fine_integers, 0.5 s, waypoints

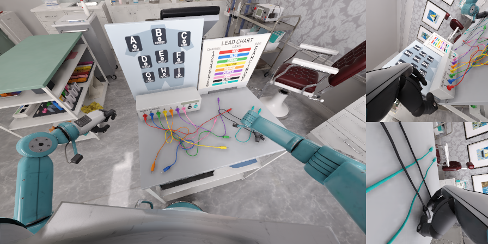R 510 -408 0, -36 -39 -85, 73 -68 0, 13, tips 17 27 107, 18 66 108, 6 44 74. L 429 338 182, 55 -6 -83, -71 50 -50, 13, tips 18 -27 107, 17 -67 108, 7 -43 74. Base. Head 4 52. Camera 129 6 598, 61 5 -79, 8 -100 0
50996,-40767,-2,25919,11312,-7463,1269,1716,2734,10674,1762,6647,10779,632,4359,7415,42868,33786,18201,-12915,22898,-4621,1259,1786,-2739,10672,1724,-6677,10780,667,-4320,7358,0,0,0,758,9079

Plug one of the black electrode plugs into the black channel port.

50996,-40767,-602,25907,11339,-7417,1280,1719,2723,10678,1675,6642,10760,627,4364,7359,42885,33724,18207,-12912,22898,-4625,1246,1782,-2747,10671,1796,-6676,10706,668,-4322,7371,-21,50,0,779,9078
